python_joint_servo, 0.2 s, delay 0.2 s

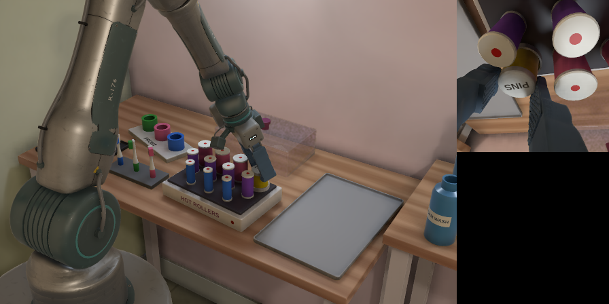R joints -6 24 121 -37 20 69, 556 0 91, 32 -18 -93, 50 87 1, 38. Torso joints 112. Base. Camera -367 -624 780, 68 53 -51, 60 -80 -2
arm.servo_j([-0.097, 0.426, 2.120, -0.640, 0.350, 1.200])
arm.gripper.move(0.038)
torso.move(0.112)
base.move(0.000, 0.000, 0.000)

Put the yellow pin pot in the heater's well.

arm.servo_j([-0.098, 0.428, 2.120, -0.645, 0.349, 1.205])
arm.gripper.move(0.053)
